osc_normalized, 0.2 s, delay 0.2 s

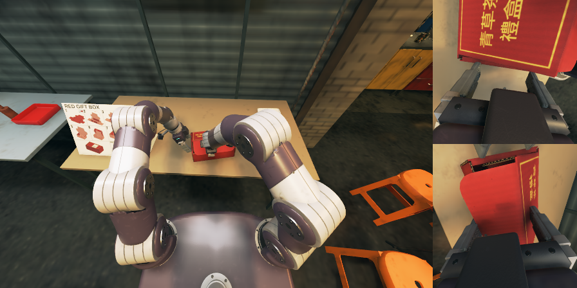R 485 34 125, 55 8 -83, 83 11 55, 92. L 525 157 90, 5 -32 -94, -99 -14 -1, 90. Base. Head 0 51. Camera 14 0 723, 62 0 -78, 0 -100 0

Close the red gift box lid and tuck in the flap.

[0.095, 0.018, -0.026, -0.016, 0.141, 0.004, -0.95, -0.002, 0.000, 0.001, 0.000, 0.000, 0.000, -0.91, 0.000, 0.000, 0.000, 0.000, 0.000]
